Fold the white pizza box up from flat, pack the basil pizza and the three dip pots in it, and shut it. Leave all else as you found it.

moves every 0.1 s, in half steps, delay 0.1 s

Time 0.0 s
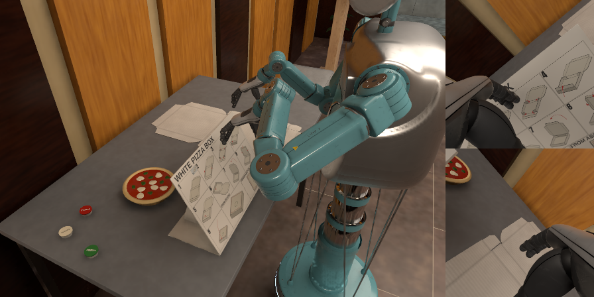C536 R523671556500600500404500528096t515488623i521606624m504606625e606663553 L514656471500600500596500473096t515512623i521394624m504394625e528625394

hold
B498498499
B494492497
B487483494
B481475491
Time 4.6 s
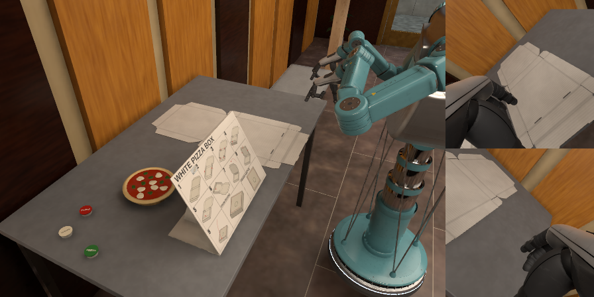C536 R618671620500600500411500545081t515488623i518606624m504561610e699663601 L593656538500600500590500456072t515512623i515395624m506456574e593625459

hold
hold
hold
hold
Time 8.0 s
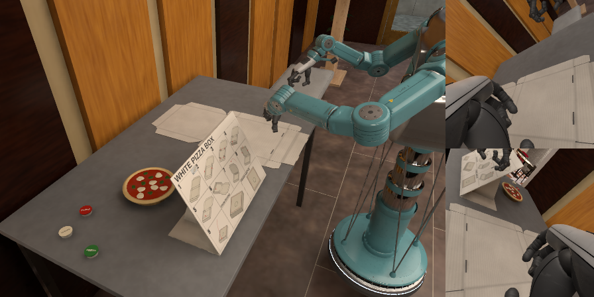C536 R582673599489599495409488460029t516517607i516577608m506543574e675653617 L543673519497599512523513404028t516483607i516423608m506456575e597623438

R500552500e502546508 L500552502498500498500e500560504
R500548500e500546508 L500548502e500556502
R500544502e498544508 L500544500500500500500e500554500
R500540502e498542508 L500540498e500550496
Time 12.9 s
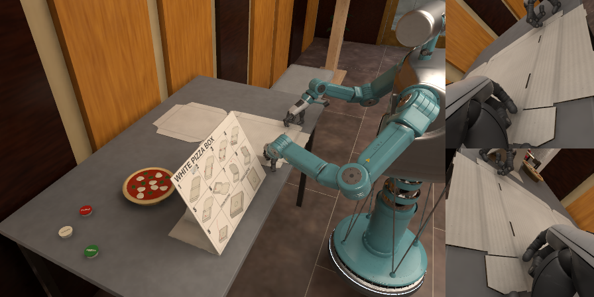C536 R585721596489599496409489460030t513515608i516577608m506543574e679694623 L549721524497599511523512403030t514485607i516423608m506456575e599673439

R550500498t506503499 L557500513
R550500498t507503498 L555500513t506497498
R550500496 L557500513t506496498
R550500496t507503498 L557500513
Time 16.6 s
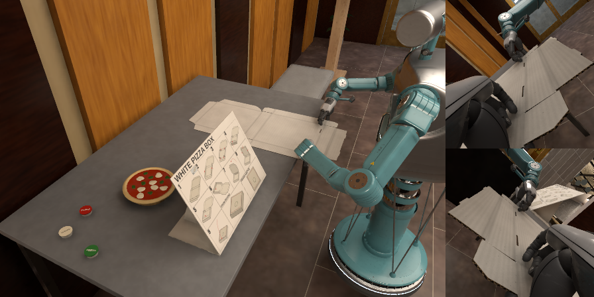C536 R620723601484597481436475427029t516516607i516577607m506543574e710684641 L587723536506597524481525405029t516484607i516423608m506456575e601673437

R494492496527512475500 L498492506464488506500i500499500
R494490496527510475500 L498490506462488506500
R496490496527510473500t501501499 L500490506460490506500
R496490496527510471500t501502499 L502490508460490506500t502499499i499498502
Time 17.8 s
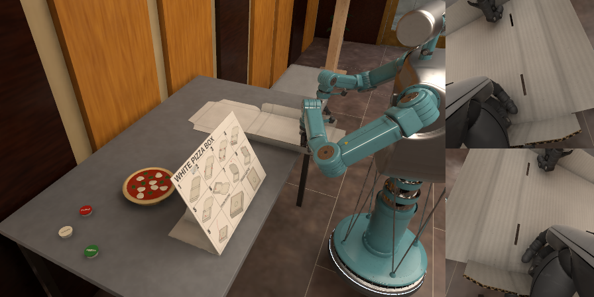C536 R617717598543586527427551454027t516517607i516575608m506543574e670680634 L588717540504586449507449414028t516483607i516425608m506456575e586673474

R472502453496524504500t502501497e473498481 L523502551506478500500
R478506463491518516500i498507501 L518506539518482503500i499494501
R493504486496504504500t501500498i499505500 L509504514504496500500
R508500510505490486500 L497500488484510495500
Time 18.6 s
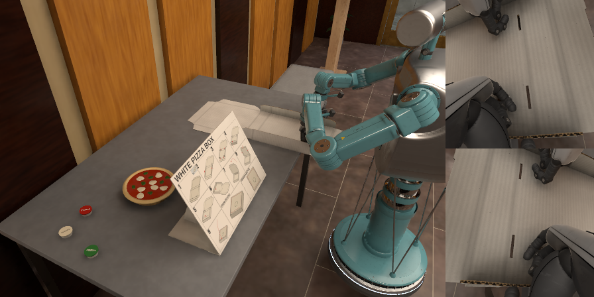C536 R617716597544585528428552454029t517518606i515581608m506543574e671678637 L589716541503586449507449415029t518482606i515419608m506456575e586673473

R517512521481484523500i500497499 L493510476528516499500i500502500
R513504517481488523500t499498500i500497500 L495504480530512499500i500503500
R513470519489492515500 L491470478520508499500t499502500
R513434523496496506500i500499500 L489434477
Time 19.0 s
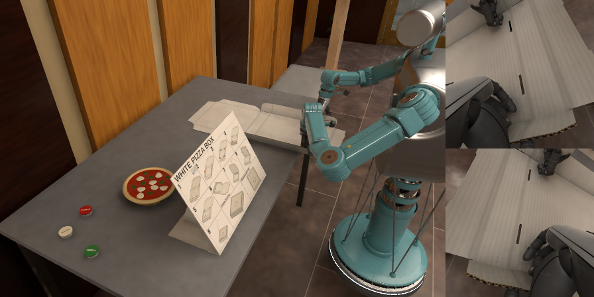C536 R619717601527594521426534441028t517517606i516578608m506543574e683677643 L587717536499594467498467406028t517482606i516422608m506456575e589672458

R507410518498500502500 L491412484
R502410506 L498410494
R500442500 L500440498
R500480500 L500478500
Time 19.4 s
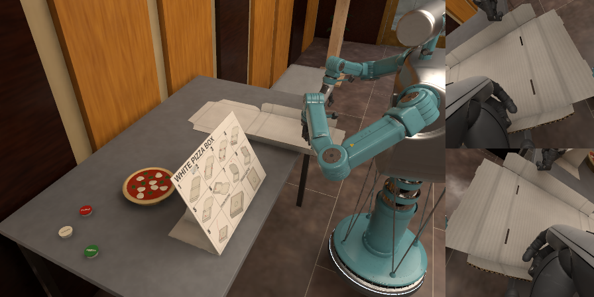C536 R620700604524595520426531441029t516517607i516577608m506543574e681671647 L586700534499595468497468405029t516483607i516423608m506456575e585666458

R500498500
hold
hold
Lt500502504i500497506m500500504
Lt503509512i501488514m499499520
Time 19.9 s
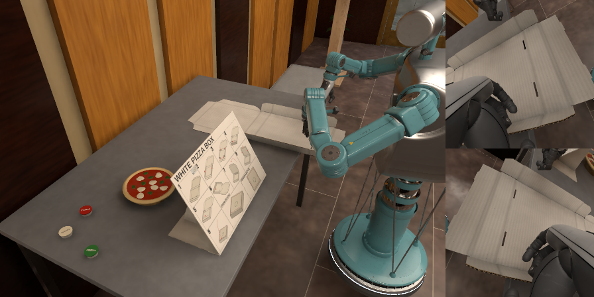C536 R620699604525595520426532441029t516517607i516577608m506543574e680671647 L586699534499595468497468405029t516483607i516423608m506456575e585666459

Lt499518517i502478516m498472544
Lt499525512i504476509m498446545
Lt499520505i505485503m499446530
Lm500464508
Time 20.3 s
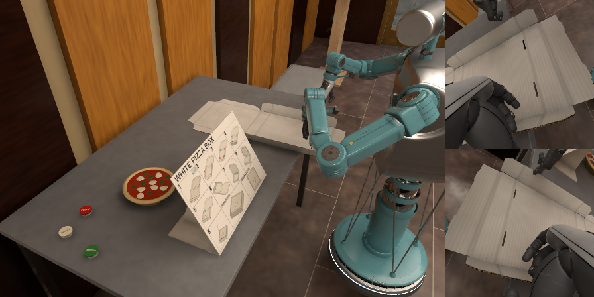C536 R620699604525595520426532441029t516517607i516577608m506543574e680671647 L586699534499595468497468405067t517500623i517401624m504435617e585666459

Lt499504500i502499500m500481500
Lt498502500
hold
Li500497499
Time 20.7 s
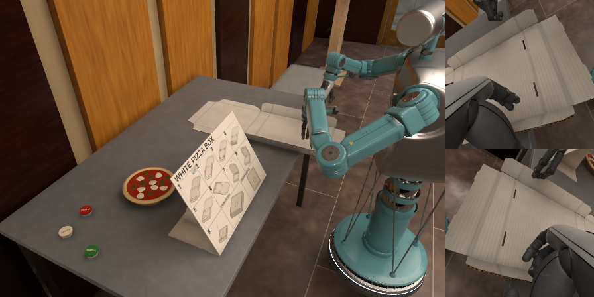C536 R620699604525595520426532441029t516517607i516577608m506543574e680671647 L586699534499595468497468405096t515512623i521398625m504395625e585666459

hold
hold
Rt500499502i500502503m500500502
Rt502494510i500509512m499501515
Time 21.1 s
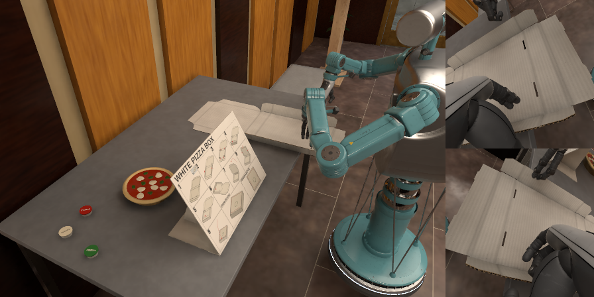C536 R620699604525595520426532441029t516517607i516577608m506543574e680671647 L586699534499595468497468405096t515512623i521395625m504394625e585666459

Rt502485516i502519517m498519539
Rt500476514i505524512m498550547
Rt497478508i505515506m499559535
Rt499485501m500540514
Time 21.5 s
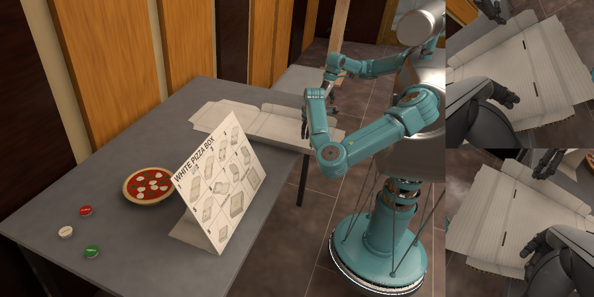C536 R620699604525595520426532441073t517498623i519601624m504571620e680671647 L586699534499595468497468405096t515512623i521395624m504394625e585666459

Rt499494500i502503500m500520501
Rt499497499m500509499
Rt499499500
Rm500504500
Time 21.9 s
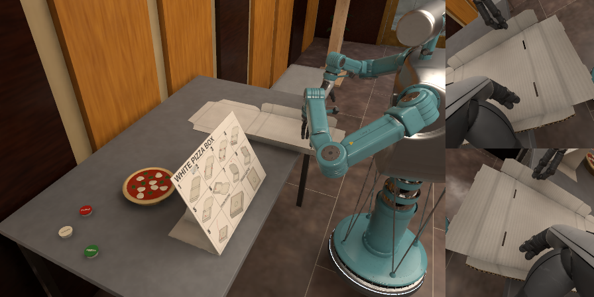C536 R620699604525595520426532441096t515487623i521605624m504604625e680671647 L586699534499595468497468405096t515512623i521395624m504394625e585666459

R502502496496496502500 L489502511504490502500
R505504490490490504500 L475506527510474504500
R509504488486488505500 L468510536512466505500
R509504488486488505500 L468510538512464505500
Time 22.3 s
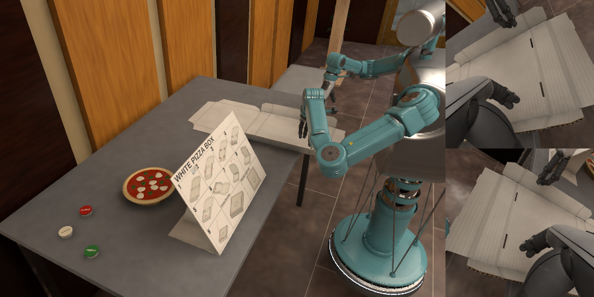C536 R621699602522596516428528436096t515488623i522606624m504606625e683672647 L582700538501596472509472404096t515512623i521395624m504394625e585667460

R509504488486486505500 L468508538512464505500
R509504486486486505500 L466510538512464505500
R507506486486488505500 L466510538512466507500
R507506488486488505500 L468510538512466507500e501510520
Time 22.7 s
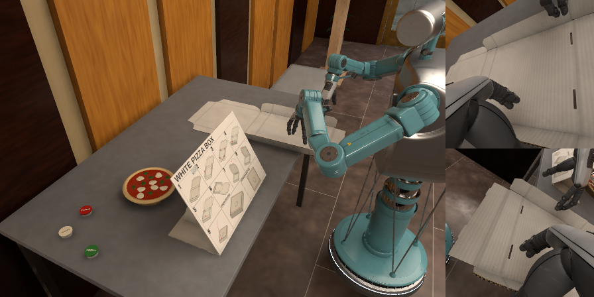C536 R623700599518598509434519428096t515488623i522606624m504606625e686673647 L576701545504598480532480407096t515512623i521395624m504394625e586669463

R509506488486488505500 L468508536512464507500
R509506486486486507500 L468508538512464505500
R509506486486486507500 L468510538512464505500
R507504488486488505500 L468510538512466507500
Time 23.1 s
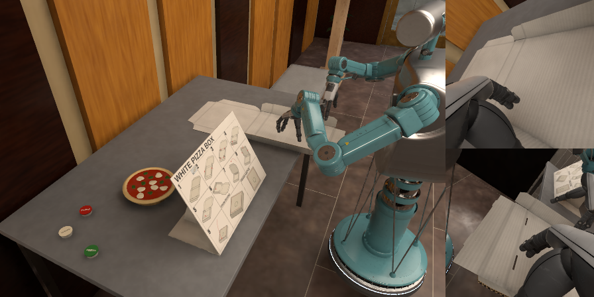C536 R625702595513599500441508419096t515488623i522606624m504606625e691675647 L568704554503599491559490419096t515512623i521395624m504394625e587673470

R507506488484488505500 L470516534512468507500
R507506488486488505500 L473526529510470505500
R507512488488488505500 L481544523508478504500
R505520486490490504500 L489560515504486504500
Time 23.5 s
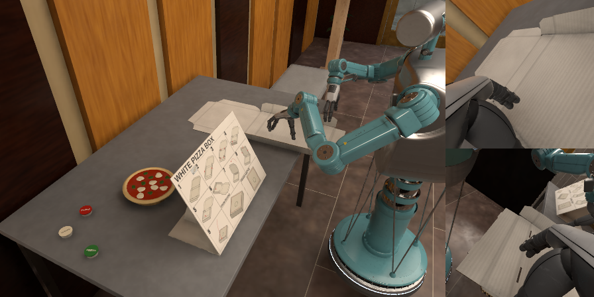C536 R626703592510599491449497414096t515488623i522606624m504606625e694677646 L562708562501600499576499435096t515512623i521395624m504394625e589677476

R501532486492494502500 L496560506502494502500
R497542486496496500500 L498546502
R489532475 L500526500
R478514455 L502520498
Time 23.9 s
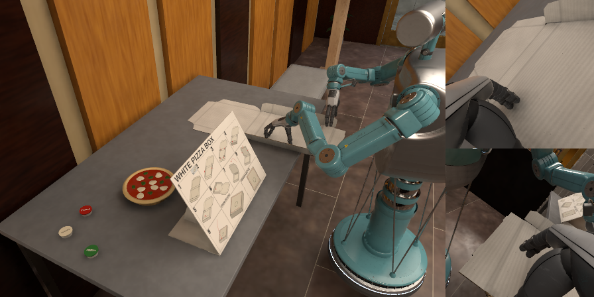C536 R626710589509599487453493412096t515488623i522606624m504606625e694681643 L560717563498600501579502438096t515512623i521395624m504395624e592681476

R467504448
R463502448 Lm501498501
R454502460500504500500 Lt501499500
R445504477498510500500t498504501 Lm501497502
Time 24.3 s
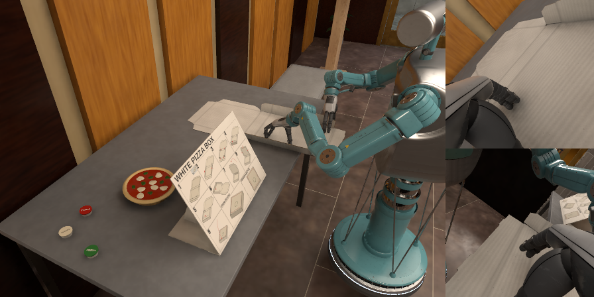C536 R620711578509599487453493412096t516485622i522606624m504606625e684684637 L560718563498600502579503438096t515513623i521395624m504395624e592681476

R440502495498518502500
R440500511500528502500t498503501
R445500525500534502500 Lm501496501
R450502535500538500500 Lt501498501
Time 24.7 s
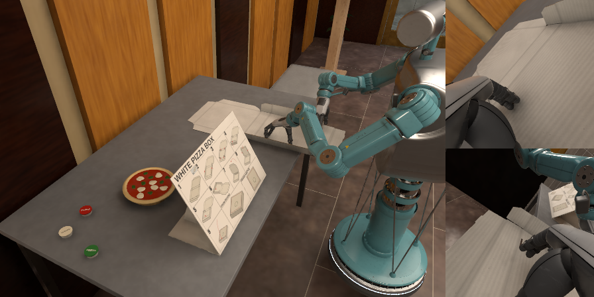C536 R608711578507599486439493421096t515488623i522606624m504606625e679685635 L560717563497600502579504438096t515513622i521395624m504395626e592681476

R456502542500538500500 Lm501495500
R464500548500536500500
R474500549500534502500 Lt501498500m501494500
R480500547500532502500t498500500
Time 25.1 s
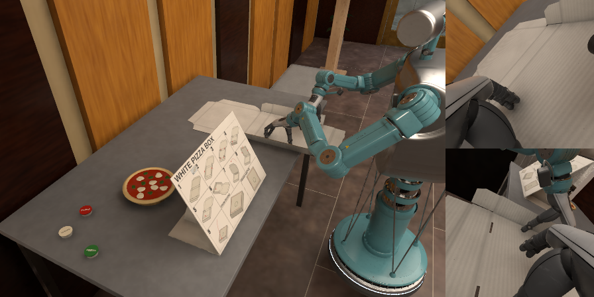C536 R599711587503599484420493440096t515489624i522606624m504606625e680684636 L560717563497600502579504438096t515512623i521395624m504395626e592681476

R487474531500520500500t498499500
R493438512502504498500 Lt501498500
R487428517504502496500t499498499 Lt501497501m501495500
R476444535506508494500 Lt501496501m501495499
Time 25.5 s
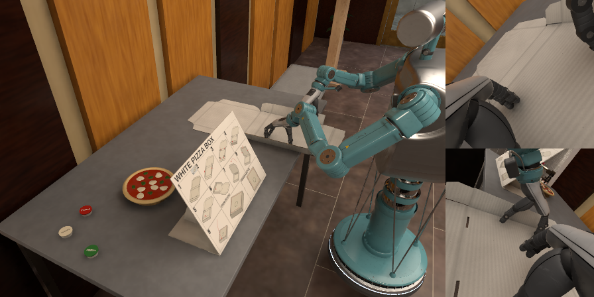C536 R597704592501599484414493450096t514489623i522606624m504606625e679682637 L560717563497600502579504438096t515512622i521395624m504394626e592681476

R465468560505518490500t501499500 Lt501495501
R456486580507528488500
R450496591511532485500 Lm501497500
R449500595511534485500 Lm501498500
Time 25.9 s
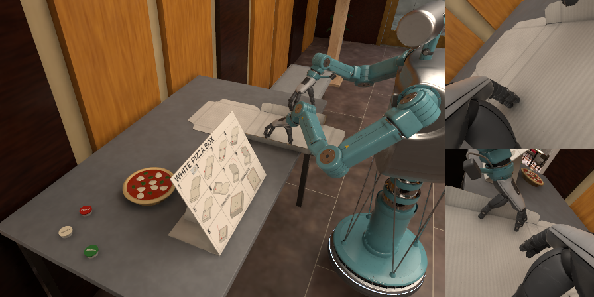C536 R590696606507599489407502464096t515488623i522606624m504606625e671674640 L561718563498600501579502438096t515511622i521395624m504391625e592681476

R449500595511534487500 Lm501499500
R449500595511534487500
R449500595511532487500 Lm500500501
R449502595511532487500
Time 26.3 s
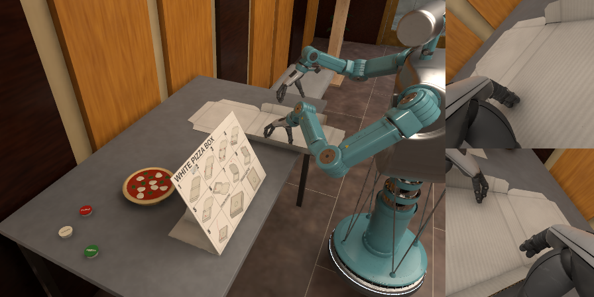C536 R579695626515599494402514489096t515488623i522606624m504606625e662666639 L561718563498600501579502438096t515511622i521395624m504391624e592681476

R454516582511530487500 Lm500501501
R463534564509524490500 Lm500501501
R472552531508514496500
R478564499504506500500 L500518498m500502501
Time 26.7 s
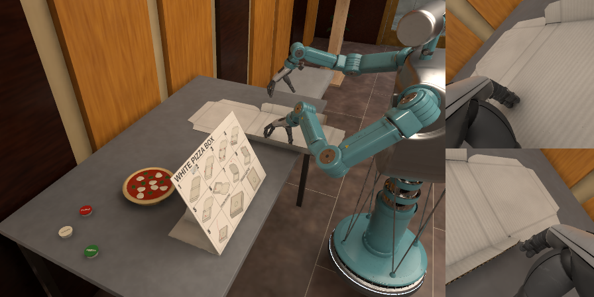C536 R571700642523597496403523509096t515487623i522606624m504606625e653660635 L561718563498600501578502438096t515511622i521395624m504392625e592681476

R479550471
R474524453 Lm500502502
R469506447502494498500
R467502448500486496500 Lm501503502
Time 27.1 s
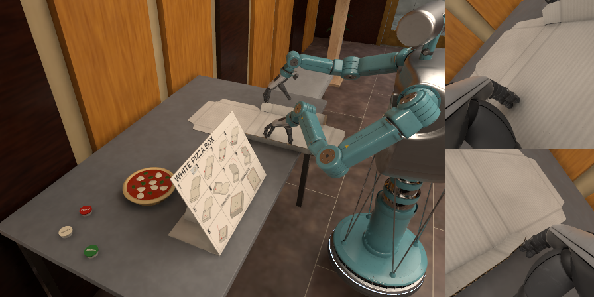C536 R567707636523597497403523511096t515487623i521606624m504606625e651662631 L561718563498600501578502438096t515511622i521395624m504392625e592681476

R478500451500476492500
R490498454499470486500
R506494458501466484500
R522494463501466484500 Lm500503501
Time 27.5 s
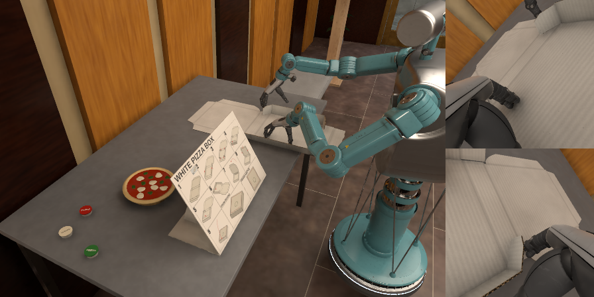C536 R564706625530595502405530493096t515487623i521606624m504606625e643658623 L560717563498600502578503438096t516511622i521395624m504393625e592681476

R539496476501464486500
R552500489502464492500
R552504505500468496500 Lm500504501
R547506520500472498500
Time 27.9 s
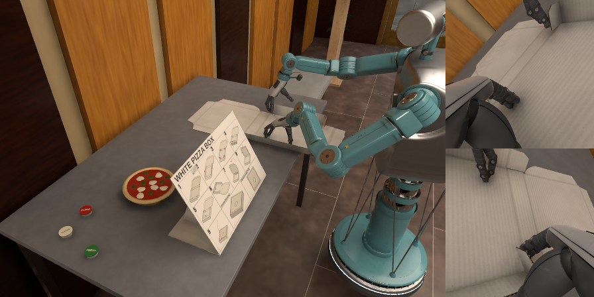C536 R571705621535593511411537472096t515487623i521606624m504606625e645660626 L560717563498600502578503438096t516511622i521395624m504393625e592681476

R537508528500476498500
R534512530498482498500
R521510523498490498500e521500521
R509506512 Lm500505501
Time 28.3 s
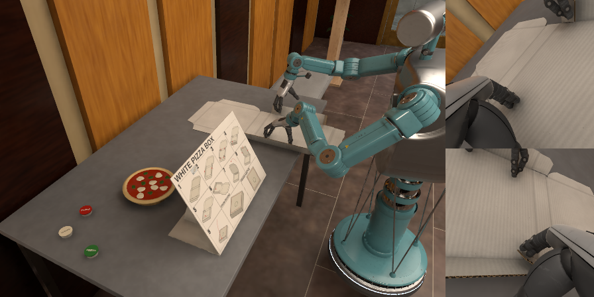C536 R581707626533593517418537456096t515487623i522606624m504607625e654664633 L560717563498600502578503438096t516511622i521395624m504393625e592681476

R498502504500498500500
R498502502 Lt500495501
Rm500498500
hold
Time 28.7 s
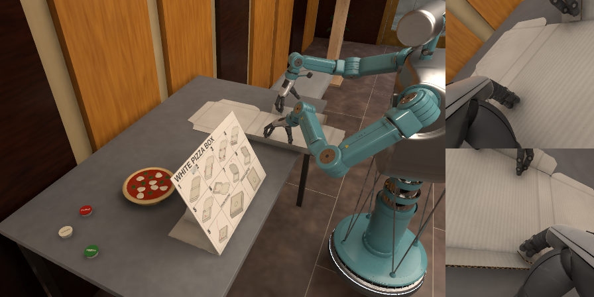C536 R582707627533593518419537455096t515487623i522606624m504607625e654663634 L560718563498600502578503438096t516511622i521395624m504393625e592681476

R498502500
Lm501506502
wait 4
R496504502 Lm500506502
Rm500499501
